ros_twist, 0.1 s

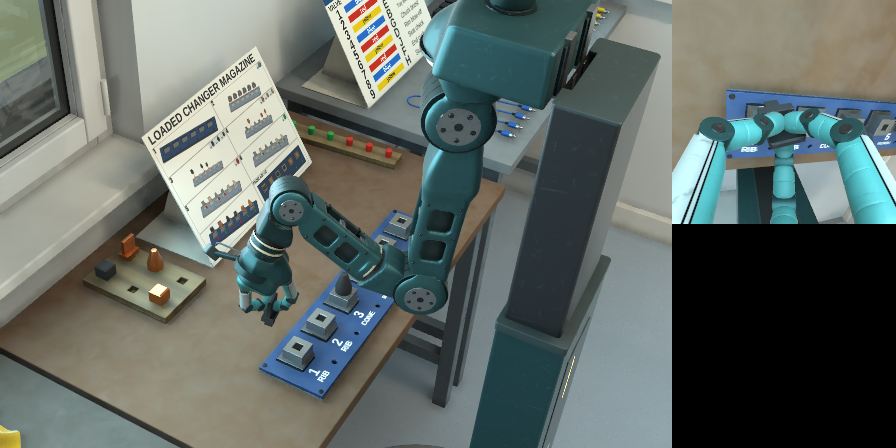R 336 98 126, 6 -27 -96, -34 -91 24, 3, tips 0 -8 149, 7 4 149, -12 7 152. Base. Camera -282 1099 1264, 34 -69 -63, -88 -48 5

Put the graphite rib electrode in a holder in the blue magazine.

twist: {linear: {x: -0.139, y: -0.007, z: -0.047}, angular: {x: -0.10, y: 0.00, z: -0.54}}
gripper: {position: 0.000}
thumb: {thumb_x: 0.000, thumb_y: 0.000, thumb_z: 0.000}
index: {index_x: 0.000, index_y: 0.000, index_z: 0.000}
middle: {middle_x: 0.000, middle_y: 0.000, middle_z: 0.000}
cmd_vel: {linear: {x: 0.000, y: 0.000}, angular: {z: 0.00}}
